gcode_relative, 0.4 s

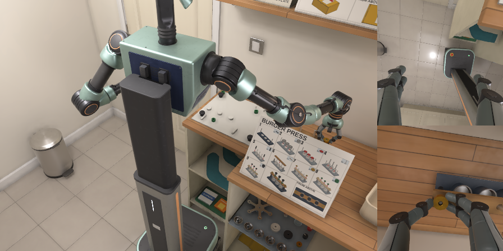R 478 -607 111, 0 0 -100, -5 100 0, 22, tips 0 -21 146, 12 18 146, -12 19 146. L 215 281 127, 0 0 -100, 0 -100 0, 126, tips 0 75 145, 12 -74 147, -12 -74 147. Base. Camera -807 -619 1203, 63 40 -66, 51 -86 -3

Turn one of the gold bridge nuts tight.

T1 G91 G1 X-1.5 Y0.9 Z0.5 A-0.1 B-0.2 C-48.4 S6.0
T1 M100 (thumb) 0.0 3.9 -1.9
T1 M100 (index) 0.0 -4.2 -1.2
T1 M100 (middle) 0.0 -4.9 -2.4
